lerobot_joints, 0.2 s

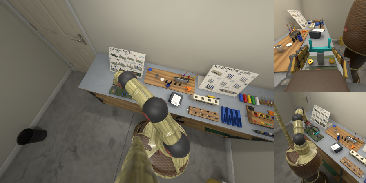R joints -56 58 32 61 -35 95 163, 409 282 123, 4 -95 -31, -100 -5 1, 89. Torso joints 409. Base. Camera 33 219 1015, 37 12 -92, 31 -95 0
{"j1.pos": -56.0, "j2.pos": 58.1, "j3.pos": 31.8, "j4.pos": 61.2, "j5.pos": -34.7, "j6.pos": 95.1, "j7.pos": 163.0, "grip.pos": 67, "t1.pos": 409.0, "forward.pos": 0.0, "left.pos": 0.0, "turn_left.pos": 0.0}

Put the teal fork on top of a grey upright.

{"j1.pos": -56.0, "j2.pos": 58.7, "j3.pos": 31.8, "j4.pos": 60.8, "j5.pos": -34.7, "j6.pos": 94.8, "j7.pos": 163.2, "grip.pos": 59, "t1.pos": 409.0, "forward.pos": 0.0, "left.pos": -0.1, "turn_left.pos": 0.0}
